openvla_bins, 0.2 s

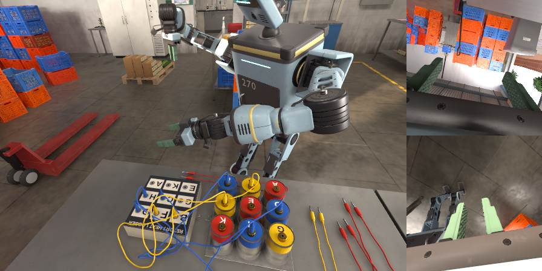R -156 -414 1059, 5 82 57, -57 -45 69, 26. L -137 -1 750, -90 13 41, -26 58 -77, 99. Base. Camera 710, -4 -81 -58

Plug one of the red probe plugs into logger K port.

128 128 128 128 128 128 61 151 142 154 124 135 115 153 128 128 128
